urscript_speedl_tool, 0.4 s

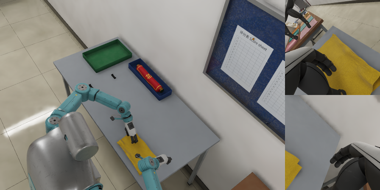R 178 1432 668, 9 99 6, 82 -11 56, 69, tips 15 5 124, 21 89 126, 4 89 126. L -1 1498 882, 1 100 0, -55 1 84, 46, tips 15 -16 124, 21 -77 125, 4 -77 125. Base. Camera 2324, 4 77 64, 100 -5 0

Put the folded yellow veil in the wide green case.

speedl(in_tool([0.000, 0.000, 0.000, 0.00, 0.00, 0.00]), a=5) # right
rq_move(71) # right
set_thumb([0.000, 0.000, 0.000]) # right
set_index([0.000, 0.000, 0.000]) # right
set_middle([0.000, 0.000, 0.000]) # right
speedl(in_tool([-0.006, -0.006, 0.069, 0.00, 0.01, 0.03]), a=5) # left
rq_move(141) # left
set_thumb([0.000, -0.007, 0.000]) # left
set_index([0.000, 0.006, 0.000]) # left
set_middle([0.000, 0.008, 0.000]) # left
set_base([0.000, 0.000, 0.000])
